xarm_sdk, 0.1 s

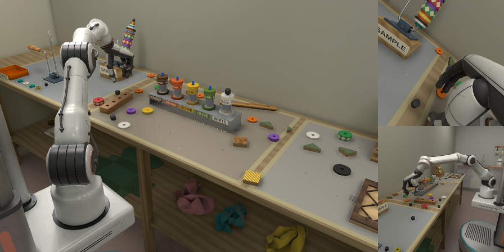R 637 574 906, 0 -1 -100, 98 17 -1, 58, tips 21 27 176, 33 106 178, 9 106 178, -14 57 94, -30 55 85. Base. Camera -250 -747 1518, 63 59 -50, 69 -73 1
arm.set_servo_cartesian([637.2, 573.7, 906.3, -179.7, 0.4, 100.0])
arm.set_gripper_position(362)
arm.move_thumb(21.3, 26.7, 176.2)
arm.move_index(33.4, 106.1, 178.1)
arm.move_middle(9.3, 106.1, 177.6)
arm.move_ring(-13.8, 57.2, 93.9)
arm.move_little(-30.2, 55.4, 84.7)
base.move(0.0, 0.0, 0.0)

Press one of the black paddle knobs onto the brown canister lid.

arm.set_servo_cartesian([630.7, 595.8, 874.5, -180.1, 0.0, 99.0])
arm.move_thumb(21.3, 26.8, 176.2)
arm.move_index(33.5, 106.0, 178.1)
arm.move_middle(9.3, 106.0, 177.7)
arm.move_ring(-13.8, 57.3, 94.1)
arm.move_little(-29.9, 55.4, 84.7)
base.move(-0.1, 0.1, 0.0)
